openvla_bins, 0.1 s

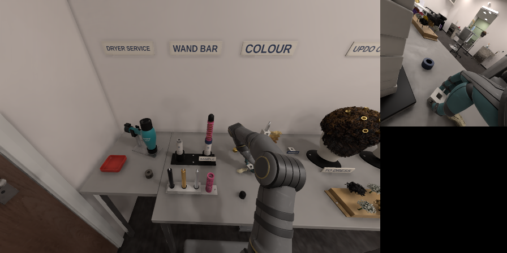R 316 211 665, 19 75 64, 42 53 -74, 28, tips 12 19 105, 18 60 106, 3 59 106. Base. Camera 576, 0 -82 -58

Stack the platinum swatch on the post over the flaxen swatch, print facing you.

128 128 128 128 128 128 37 128 126 128 128 129 128 128 128 128 128 128 128
